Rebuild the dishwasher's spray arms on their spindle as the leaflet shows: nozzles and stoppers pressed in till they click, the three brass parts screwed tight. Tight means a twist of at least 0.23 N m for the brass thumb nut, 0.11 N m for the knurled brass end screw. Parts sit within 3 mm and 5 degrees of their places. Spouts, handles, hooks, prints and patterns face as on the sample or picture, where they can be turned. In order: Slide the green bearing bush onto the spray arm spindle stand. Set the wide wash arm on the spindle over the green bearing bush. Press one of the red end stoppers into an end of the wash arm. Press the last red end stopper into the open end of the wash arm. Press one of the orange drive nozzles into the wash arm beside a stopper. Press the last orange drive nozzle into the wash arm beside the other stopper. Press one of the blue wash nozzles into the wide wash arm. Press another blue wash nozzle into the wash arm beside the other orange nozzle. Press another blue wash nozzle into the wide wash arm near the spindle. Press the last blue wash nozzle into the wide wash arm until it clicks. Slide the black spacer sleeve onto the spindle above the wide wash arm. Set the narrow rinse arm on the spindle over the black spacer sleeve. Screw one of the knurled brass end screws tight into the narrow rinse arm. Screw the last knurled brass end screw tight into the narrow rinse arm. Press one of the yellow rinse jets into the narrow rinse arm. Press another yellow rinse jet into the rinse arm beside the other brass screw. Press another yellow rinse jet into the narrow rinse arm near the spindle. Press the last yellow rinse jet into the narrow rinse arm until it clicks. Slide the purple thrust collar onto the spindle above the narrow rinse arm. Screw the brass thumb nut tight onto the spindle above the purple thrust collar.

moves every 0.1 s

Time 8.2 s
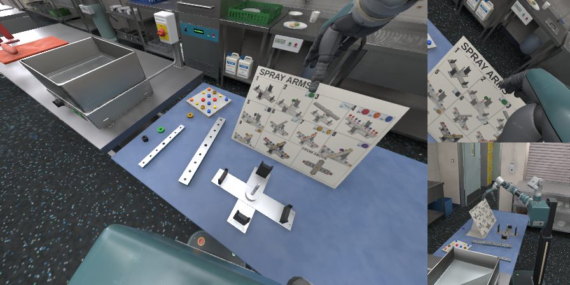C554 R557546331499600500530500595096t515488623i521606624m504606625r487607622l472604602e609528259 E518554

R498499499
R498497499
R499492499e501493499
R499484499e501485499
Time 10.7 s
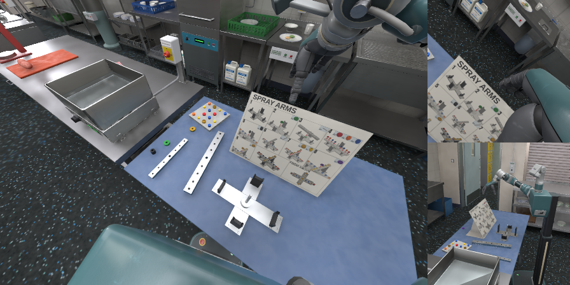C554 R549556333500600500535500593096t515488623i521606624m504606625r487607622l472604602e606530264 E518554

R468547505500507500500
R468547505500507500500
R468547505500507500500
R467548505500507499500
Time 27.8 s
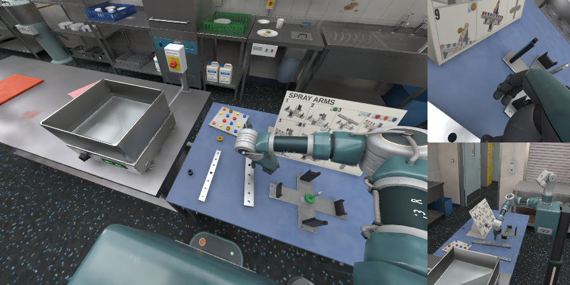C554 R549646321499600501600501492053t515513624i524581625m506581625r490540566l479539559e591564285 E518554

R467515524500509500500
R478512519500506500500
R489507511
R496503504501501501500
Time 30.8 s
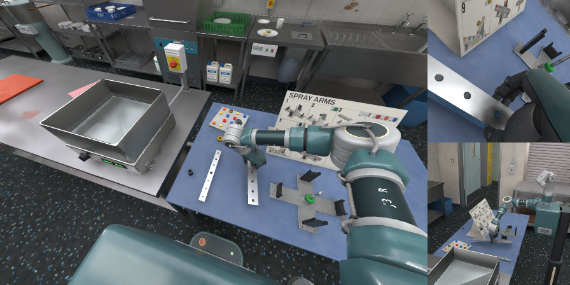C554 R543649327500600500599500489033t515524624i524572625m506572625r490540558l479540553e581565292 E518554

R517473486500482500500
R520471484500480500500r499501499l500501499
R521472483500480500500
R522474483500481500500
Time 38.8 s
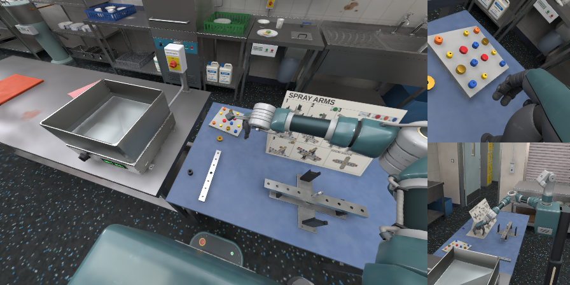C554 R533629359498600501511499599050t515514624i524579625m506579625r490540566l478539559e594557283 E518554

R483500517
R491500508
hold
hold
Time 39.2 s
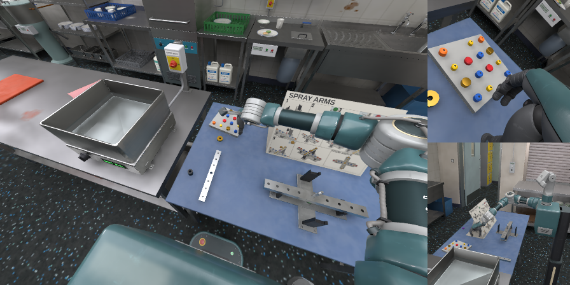C554 R529629364498600501511499599050t515514624i524579625m506579625r490540566l478539559e590558287 E518554

R499499499
hold
B507496500
B517488500
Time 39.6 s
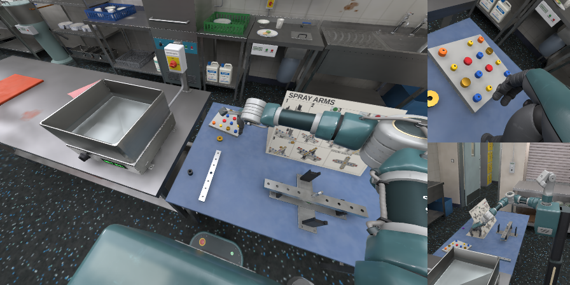C554 R529629364498600502511499599050t515514624i524579625m506579625r490540566l478539559e590558287 E518554

B530480501
B538474501
R502501500500499500500 B541473501
R500500499 B539474500
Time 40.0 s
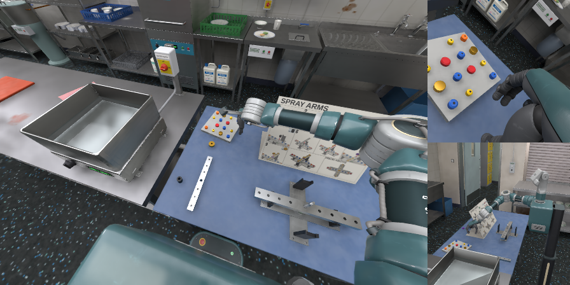C554 R529629364498600501511499599050t515514624i524579625m506579625r490540566l478539559e590558287 E518554

B532479500
B521486500
B508494500
hold
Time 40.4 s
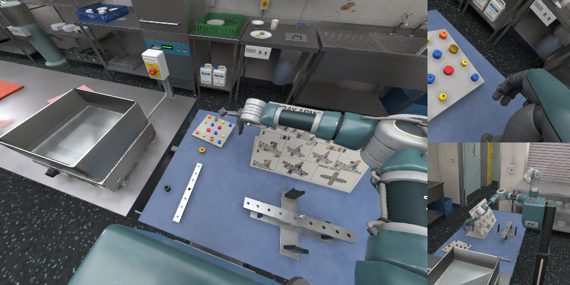C554 R528629363498600501510499599050t515514624i524579625m506579625r490540566l478539559e588557286 E518554

hold
hold
hold
hold
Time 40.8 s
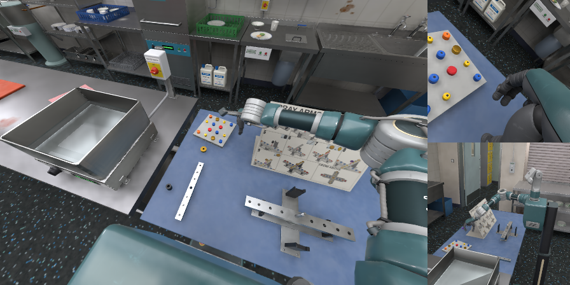C554 R529629364499600502510499599050t515514624i524579625m506579625r490540566l478539559e590558287 E518554

hold
hold
hold
Ri500501500m500499500
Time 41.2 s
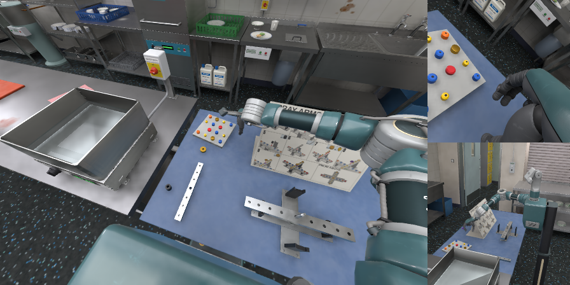C554 R529629363498600502510499599050t515514624i524579625m506579625r490540566l478539559e590558287 E518554

Rt499494501i498508501m499489495
Rt499484501i495518501m498474480
Rt500478499i494522499m499468461
R499500499t501480498i494518497m501478458
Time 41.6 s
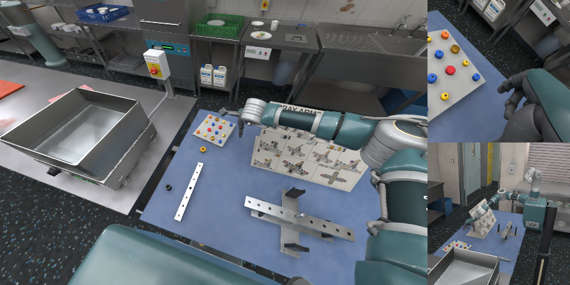C554 R529629364498600502510499599062t515496625i519600626m505547595r490540566l478539559e590558287 E518554

Ri496509497m501491471
Rm501499489
Rt500499500m500500496
Rm500500498
hold
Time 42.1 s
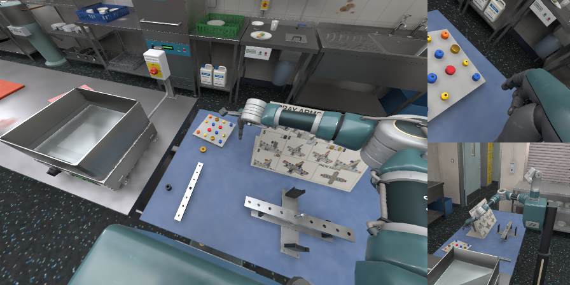C554 R529629363498600502510499599072t515488623i516606623m506544574r490540566l478539559e590558287 E518554

hold
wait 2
R494502505t499505501i499489502
R488506511500499500500t499510501i499483502
R480514519500498500500t500512501i500483501
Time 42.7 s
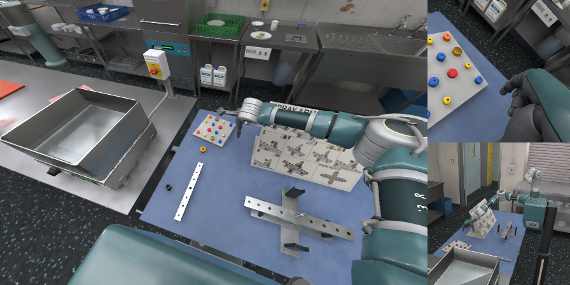C554 R527630366498600501510499600062t515493624i515595625m506543574r490540566l478539559e587559289 E518554

R475521526t500512500i500487500
R471525530500498499500t500511500i500488500
R469525532501497499500t500512500i500487500
R469523532t500512500i500489500
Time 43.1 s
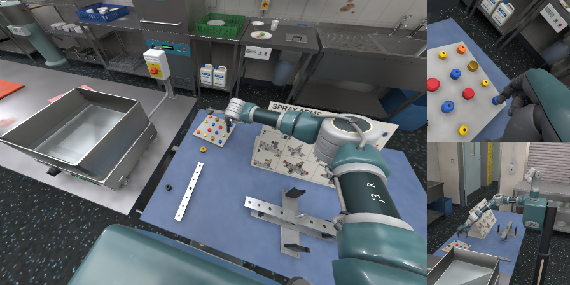C554 R515641379499600501506499600035t515510625i515576625m506543574r490540566l478539559e572566296 E518554

R472520530501498500500t500511500i500495500
R478515523t500510500i500496500
R484510515501499500500t500501500i500495500
R492505507t501514497i502481496m500500498r500500498l501500498e484511501
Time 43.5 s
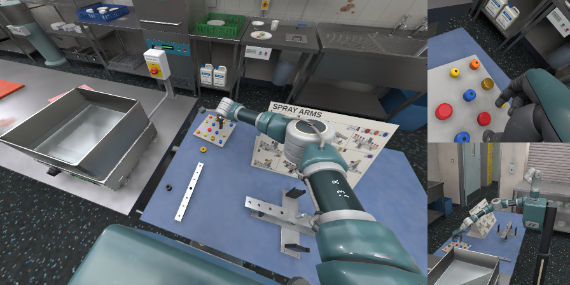C554 R507648388499600501504499600023t515519624i515570625m506543574r490540566l478539559e556572300 E518554

Rt500502500i500499500m500501500r500500501l501500500
Rt501512498i501493498m500500499r500500499
Rt500497501i499510502m500500501r500500501l500500501
hold
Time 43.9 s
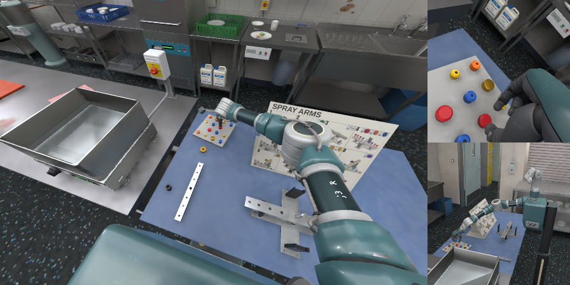C554 R506648389499600501504499600011t516528623i516564624m506544573r490540565l479539559e555574300 E518554

Rm500500501
hold
hold
R499500498
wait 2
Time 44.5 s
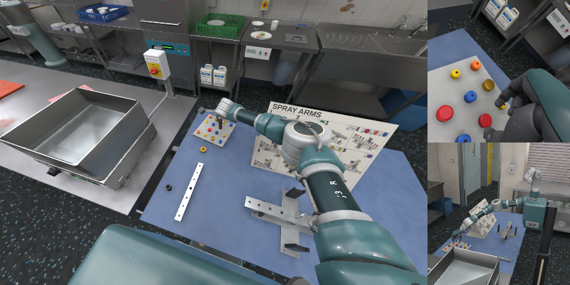C554 R506648388499600502504499600020t515523624i515571626m506544574r490540566l479539559e555574300 E518554

hold
R501506499e497509499
R501513499e495517497
R500517499e493522495
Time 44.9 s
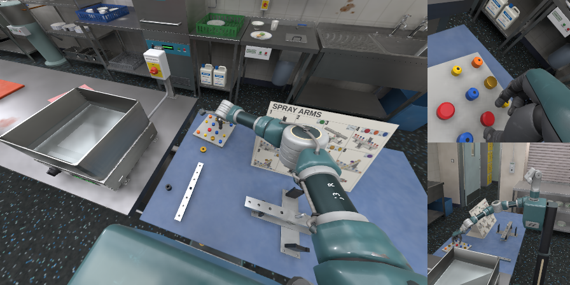C554 R507651388499600501504499600020t515523624i515571626m506544574r490540566l479539559e555577299 E518554

R500515499t500503500i500497500e492521496
R499511498t500505500i500495500e494514496
Rt500505500i500494500
R499501499t500504500i500494500
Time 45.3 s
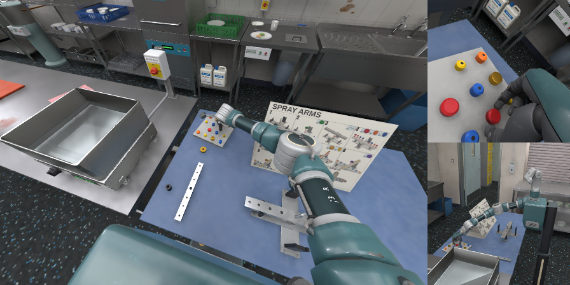C554 R507655389499600502504499600014t515526624i516567626m506544574r490540566l479539559e553582298 E518554

Rt500504500i500494500
Rt500505500i500494500
Rt500505500i500499500
Rt500501500i500497499
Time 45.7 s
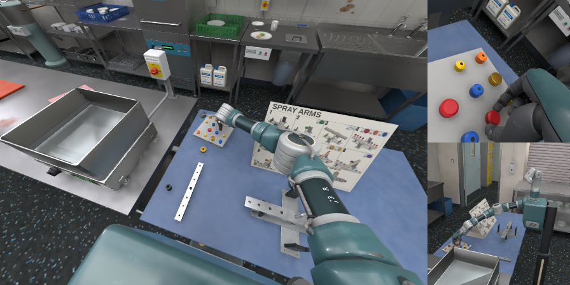C554 R507655389498600502504498600010t515528625i515563626m506544574r490540566l479539559e553582298 E518554

Rt501505499i501492498m500500499
Rt501509497i502488496m500500497r500500497l500501498
Rt501513496i502486496l501500497
Rm500500497r500500497l501500497
